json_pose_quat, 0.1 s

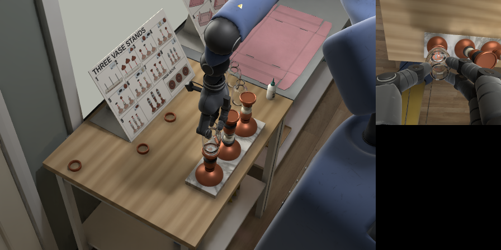R 532 -70 262, 1 -3 -100, 31 -95 3, 23, tips 0 -24 176, 15 22 178, -15 20 178. Base. Camera -178 660 1399, 50 -45 -74, -66 -75 1
{"arm": {"position": [0.532, -0.070, 0.262], "rotation": [0.016, 0.987, 0.159, 0.003], "gripper": 0.023, "thumb": [0.000, -0.024, 0.176], "index": [0.015, 0.022, 0.178], "middle": [-0.015, 0.020, 0.178]}, "base": [0.000, 0.000, 0.000]}

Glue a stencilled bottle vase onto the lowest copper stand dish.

{"arm": {"position": [0.532, -0.071, 0.263], "gripper": 0.008, "thumb": [0.000, -0.016, 0.173], "index": [0.015, 0.014, 0.175], "middle": [-0.015, 0.015, 0.176]}}
